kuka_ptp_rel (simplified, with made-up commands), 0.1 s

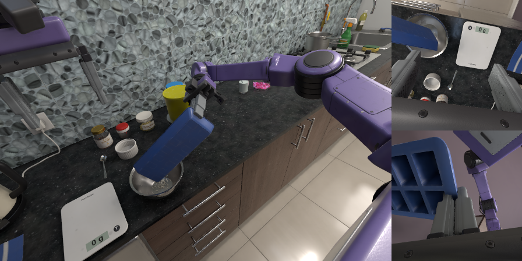R joints 103 29 65 57 128 146 57, 496 -118 279, -73 67 -16, -60 -50 62, 6. L joints 155 16 43 74 13 -119 75, 488 133 413, 0 0 -100, 0 100 0, 94. Torso joints 770. Camera 142 97 542, 69 -40 -61, -57 -82 -11

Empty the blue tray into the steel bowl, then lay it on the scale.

R: PTP_REL {A1 -1.41, A2 0.32, A3 0.01, A4 -0.99, A5 2.21, A6 0.17, A7 0.77}
R: GRIP(5.3)
